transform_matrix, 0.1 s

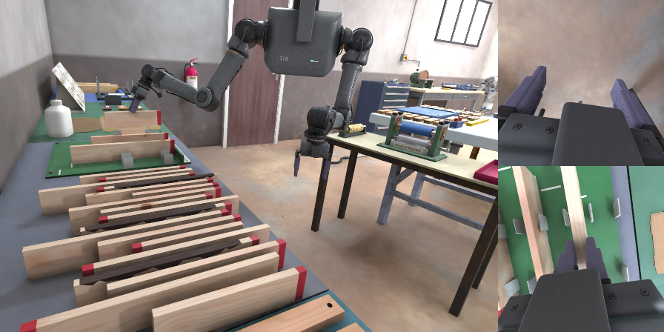R 19 -806 182, 25 -39 -88, -85 -53 0, 17. L 460 53 96, 0 0 -100, 0 -100 0, 94. Base. Camera 1476 -131 489, -93 -4 -35, -7 99 7
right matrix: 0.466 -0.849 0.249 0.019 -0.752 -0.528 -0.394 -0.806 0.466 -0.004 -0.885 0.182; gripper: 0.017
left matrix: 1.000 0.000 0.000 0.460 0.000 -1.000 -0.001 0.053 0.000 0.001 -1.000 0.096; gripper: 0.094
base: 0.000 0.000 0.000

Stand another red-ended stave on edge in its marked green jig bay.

right matrix: 0.466 -0.850 0.245 0.009 -0.752 -0.527 -0.396 -0.812 0.466 0.000 -0.885 0.180; gripper: 0.000
left matrix: 1.000 0.000 0.000 0.460 0.000 -1.000 0.000 0.053 0.000 0.000 -1.000 0.096
